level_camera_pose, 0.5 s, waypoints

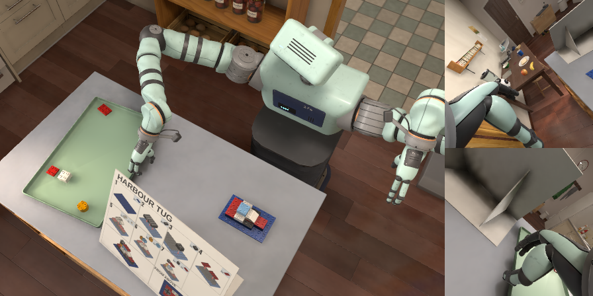R -241 1099 589, 1 100 -1, -67 0 -74, 40, tips 13 13 104, 18 65 105, 3 66 105. L 419 863 420, 0 100 0, 28 0 96, 81, tips 13 10 103, 18 -89 104, 3 -90 105. Base. Camera 1199, 0 86 51, 100 0 0
R440775397501600499433500426040t500500500i500500500m500500500 L605716355500600500528500596081t500500500i500500500m500500500 B500500500

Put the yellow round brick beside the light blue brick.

R393775377500600499425500434040t500499500
